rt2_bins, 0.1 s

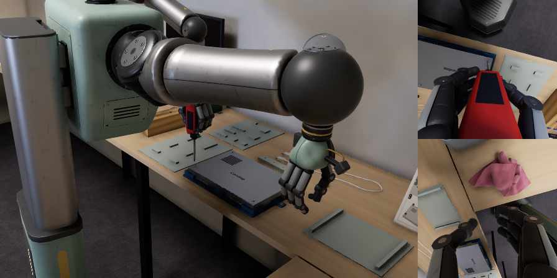R 356 -378 1032, 0 -1 -100, -100 0 0, 36, tips 0 -28 145, 23 26 146, 0 26 147, -23 26 147. L 394 200 971, 1 -2 -100, -37 93 -2, 35, tips 0 28 144, 23 -23 146, 0 -25 146, -23 -21 146. Base. Camera -230 -948 1532, 46 78 -42, 87 -50 2

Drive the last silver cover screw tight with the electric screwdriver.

0 128 128 128 128 128 128 184 128 128 128 128 128 128 128 128 128 128 128 128 129 128 125 128 128 128 214 128 128 128 128 128 128 128 128 128 128 128 128 128 128 128
